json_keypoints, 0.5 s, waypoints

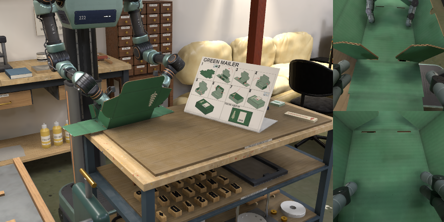R 419 -52 34, 4 62 -78, 100 1 6, 96, tips 0 -57 145, 12 56 146, -12 57 147. L 417 134 81, 1 -70 -72, -100 -2 0, 116, tips 0 67 145, 12 -67 146, -12 -66 146. Base. Camera 1881 -805 636, -77 55 -33, 58 82 0
{"right": {"points": [414.0, -127.2, 127.1, 361.2, -52.9, 29.8, 477.3, -51.6, 37.3], "thumb": [0.0, -57.3, 144.8], "index": [11.5, 56.0, 146.3], "middle": [-11.5, 56.5, 146.6]}, "left": {"points": [415.3, 217.2, 166.6, 348.7, 132.4, 80.5, 485.1, 134.9, 80.6], "thumb": [0.0, 67.1, 145.5], "index": [11.5, -66.5, 146.4], "middle": [-11.5, -66.3, 146.4]}, "base": [0.0, 0.0, 0.000]}

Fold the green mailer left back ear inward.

{"right": {"points": [413.2, -128.3, 116.1, 367.7, -55.2, 18.3, 468.8, -54.0, 24.8], "thumb": [0.0, -49.3, 146.8], "index": [11.5, 55.6, 146.3], "middle": [-11.5, 51.9, 147.7]}, "left": {"points": [417.2, 234.2, 167.7, 350.3, 126.1, 109.4, 493.8, 132.2, 110.4], "thumb": [0.0, 70.4, 145.4], "index": [11.5, -69.9, 146.3], "middle": [-11.5, -70.2, 146.4]}, "base": [0.0, -0.1, 0.000]}
